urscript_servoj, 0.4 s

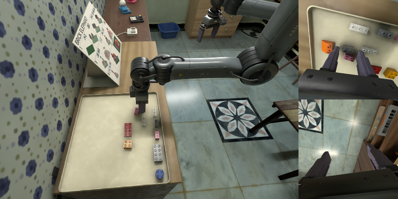R joints 15 -9 -31 78 7 -95 25, 463 7 127, 0 0 -100, 0 100 0, 94. L joints -3 -5 56 93 9 -87 3, 229 545 49, 0 0 -100, -93 36 0, 45. Torso joints 657. Base. Camera -139 708 609, 54 -29 -79, -45 -89 3
servoj([0.2631, -0.1512, -0.5458, 1.3567, 0.1200, -1.6598, 0.4447]) # right
rq_move(0) # right
servoj([-0.0505, -0.0913, 0.9763, 1.6185, 0.1650, -1.5162, 0.0562]) # left
rq_move(132) # left
set_torso([0.657])
set_base([0.000, 0.000, 0.0000])

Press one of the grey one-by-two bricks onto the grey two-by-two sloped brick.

servoj([-0.0347, -0.0879, 0.9876, 1.5459, 0.1654, -1.4551, 0.0593]) # left
set_base([0.000, 0.000, 0.0001])
